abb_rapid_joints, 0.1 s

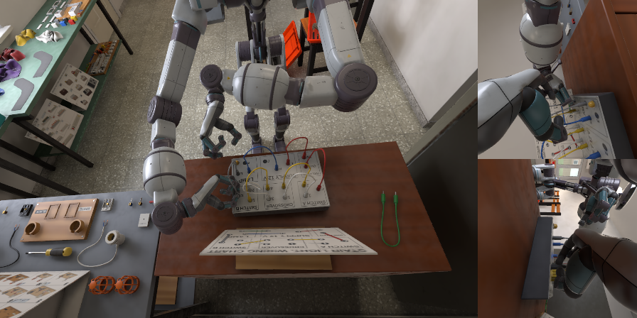R joints 75 29 -39 59 124 -107 -150, 754 -132 68, 9 88 -47, -93 24 27, 0, tips 19 44 132, 28 68 135, 9 56 79. L joints 96 9 -92 117 6 -107 23, 624 -153 153, 65 55 -52, -64 77 0, 28, tips 24 -24 133, 25 -91 135, 9 -54 93. Torso joints 463. Base. Camera 1030 -27 799, -49 -12 -86, 3 99 -16
T_ROB_R: MoveAbsJ [74.8,28.5,-38.8,58.9,124.1,-107.1,-149.9], vmax, fine, tool0;
T_ROB_R: g_MoveTo 0.0;
T_ROB_R: Set_thumb [19.1,44.1,131.8];
T_ROB_R: Set_index [28.2,67.8,135.1];
T_ROB_R: Set_middle [8.6,56.1,78.6];
T_ROB_L: MoveAbsJ [96.5,9.0,-91.7,117.3,6.2,-106.9,22.8], vmax, fine, tool0;
T_ROB_L: g_MoveTo 27.9;
T_ROB_L: Set_thumb [24.0,-24.5,133.3];
T_ROB_L: Set_index [24.6,-91.3,135.0];
T_ROB_L: Set_middle [8.9,-54.3,92.6];
Set_torso [463.0];
Set_base [0.0,0.0,0.0];

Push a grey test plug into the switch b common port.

T_ROB_R: MoveAbsJ [74.7,28.2,-38.9,58.2,124.0,-107.4,-150.3], vmax, fine, tool0;
T_ROB_R: Set_thumb [22.5,51.6,128.8];
T_ROB_R: Set_index [29.2,59.3,130.6];
T_ROB_R: Set_middle [8.7,56.2,78.6];
T_ROB_L: MoveAbsJ [97.3,9.3,-91.5,117.3,7.3,-106.8,21.3], vmax, fine, tool0;
T_ROB_L: g_MoveTo 24.2;
T_ROB_L: Set_thumb [24.0,-28.0,133.3];
T_ROB_L: Set_index [25.1,-87.8,135.0];
T_ROB_L: Set_middle [8.9,-54.3,92.7];
